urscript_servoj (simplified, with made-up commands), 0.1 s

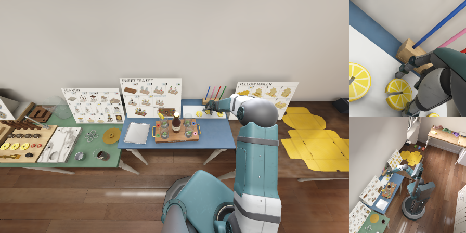R joints -37 55 89 -2 0, 569 408 27, 1 1 -100, 80 61 1, 21, tips -6 21 125, 36 70 126, 6 45 80. Torso joints 674. Base. Head 44 57. Camera -10 222 792, 38 38 -84, 70 -71 0
servoj([-0.6519, 0.9622, 1.5598, -0.0398, 0.0017])
rq_move(200)
set_thumb([-0.006, 0.021, 0.125])
set_index([0.036, 0.070, 0.126])
set_middle([0.006, 0.045, 0.080])
set_torso([0.674])
set_base([0.000, 0.000, 0.0000])
set_head([0.7753, 1.0032])

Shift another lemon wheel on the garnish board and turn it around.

servoj([-0.6517, 0.9634, 1.5587, -0.0387, 0.0011])
rq_move(201)
set_thumb([0.000, 0.021, 0.125])
set_index([0.029, 0.069, 0.126])
set_middle([0.006, 0.045, 0.079])
set_base([0.000, 0.000, -0.0001])
